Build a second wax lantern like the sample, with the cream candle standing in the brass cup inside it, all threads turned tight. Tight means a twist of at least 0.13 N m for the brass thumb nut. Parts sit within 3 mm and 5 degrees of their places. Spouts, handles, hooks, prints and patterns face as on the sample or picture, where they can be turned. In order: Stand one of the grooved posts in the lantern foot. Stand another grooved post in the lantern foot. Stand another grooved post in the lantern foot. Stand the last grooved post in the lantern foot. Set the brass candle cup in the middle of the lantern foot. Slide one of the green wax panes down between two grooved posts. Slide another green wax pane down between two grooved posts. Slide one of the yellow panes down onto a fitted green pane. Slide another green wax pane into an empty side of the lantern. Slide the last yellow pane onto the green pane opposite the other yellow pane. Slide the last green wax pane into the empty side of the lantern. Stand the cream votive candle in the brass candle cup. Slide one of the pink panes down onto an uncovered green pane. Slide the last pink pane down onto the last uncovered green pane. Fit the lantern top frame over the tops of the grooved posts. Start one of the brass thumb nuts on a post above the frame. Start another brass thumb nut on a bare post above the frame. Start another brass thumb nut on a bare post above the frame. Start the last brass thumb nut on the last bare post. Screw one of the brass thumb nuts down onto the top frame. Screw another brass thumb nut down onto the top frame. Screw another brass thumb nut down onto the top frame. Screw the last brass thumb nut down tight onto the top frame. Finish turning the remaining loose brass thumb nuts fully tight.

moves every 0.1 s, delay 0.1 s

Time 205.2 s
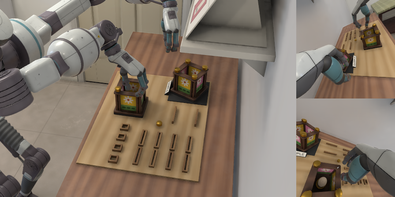C538 R490739565502600500585498447033t521531653i534585655m509585655e400681485 L526736645499600500471500596029t521467653i534417655m509417654e434711732

R517506491501482500500
R517506491501482500500
R517506492501481499500
R517506491500481499500e496517485
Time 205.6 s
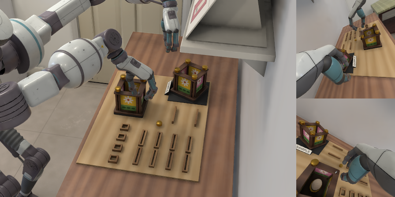C538 R497742562502600501596499472033t521531653i534585655m509585655e399688478 L526736645499600500471500596029t521467653i534417655m509417654e434711732

R517506491501482499500e497515488
R515507493501482500500
R515508493501482500500
R514509493501482499500
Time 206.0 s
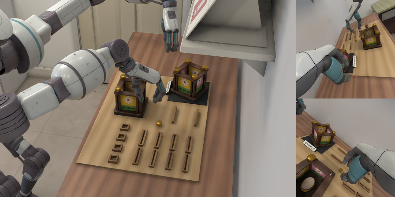C538 R504745559501600502600499499033t521531653i534585655m509585655e398695473 L526736645499600500471500596029t521467653i534417655m509417654e434711732

R513510493501482499500
R511510494500482500500
R510511495500481500500e502519496
R509512496501481499500e503519497
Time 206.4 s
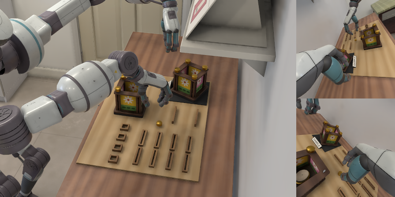C538 R509749556501600502596498527033t521531653i534585655m509585655e399705470 L526736645499600500471500596029t521467653i534417655m509417654e434711732

R508513496501482499500
R507514496500482500500
R507514497500482500500
R506516498500482500500
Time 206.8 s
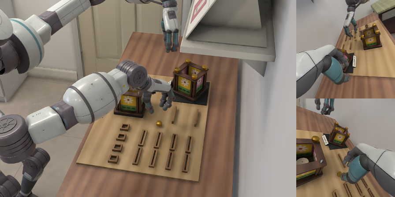C538 R512754554501600503585498552033t521531653i534585655m509585655e401714469 L526736645499600500471500596029t521467653i534417655m509417654e434711732

R504517498500482500500
R503517499500482500500e507520506
R502517499500482500500e507518507
R501516500500483500500
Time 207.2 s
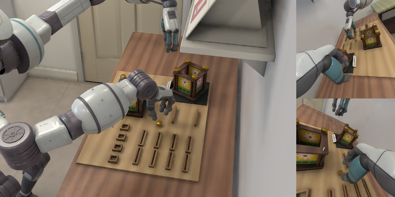C538 R514762554500600503568498573033t521531653i534585655m509585655e404723471 L526736645499600500471500596029t521467653i534417655m509417654e434711732

R500510500500490500500
R500504500
hold
R500500500500500500500
